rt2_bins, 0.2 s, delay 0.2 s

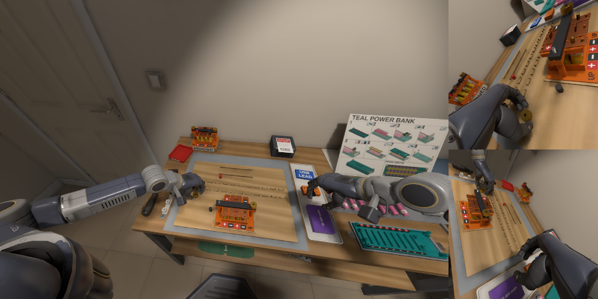R 390 -265 1007, 0 0 -100, 79 61 1, 30, tips 15 24 125, 24 69 125, 7 69 125, -10 40 66, -21 39 60. L 438 178 863, 0 0 -100, -76 65 0, 28, tips 15 -24 124, 24 -68 125, 6 -68 125, -10 -40 66, -21 -39 60. Base. Camera 114 10 1464, 72 9 -69, 13 -99 0

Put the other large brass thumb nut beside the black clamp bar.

0 128 128 128 128 128 128 177 128 128 128 128 128 128 128 128 128 128 128 128 128 128 128 128 128 128 128 128 128 202 128 129 128 128 127 128 128 127 128 128 128 128 128 128 128 128 128 128
